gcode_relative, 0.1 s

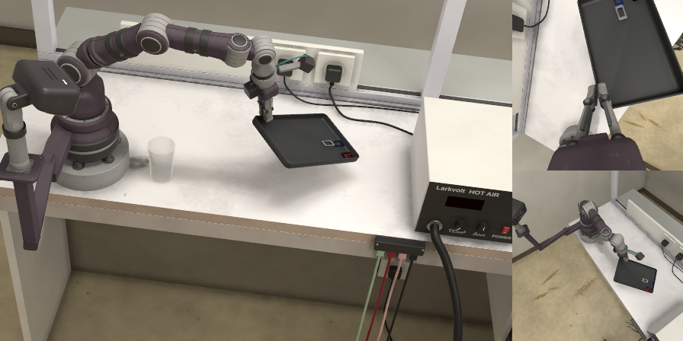R 355 20 936, 9 28 -96, 63 -76 -16, 2. Camera 391 -1244 1962, -2 73 -68, 99 10 7

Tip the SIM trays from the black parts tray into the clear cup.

G91 G1 X-0.1 Y-0.2 Z-2.6 A2.5 B-1.8 C-2.9 S0.0
